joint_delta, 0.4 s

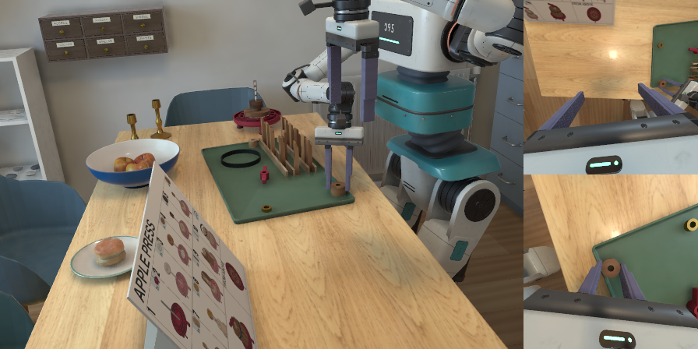R joints 51 19 -84 119 -134 91 36, 303 18 31, 11 17 -98, 84 -54 0, 41. L joints 117 60 -90 101 108 -109 44, 420 320 356, 0 0 -100, 0 -100 0, 128. Torso joints 377. Base. Camera 863 1198 640, -25 -88 -40, -95 30 -6

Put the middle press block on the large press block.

R551506566566587577525490 L500499500500500500501500 B500500500
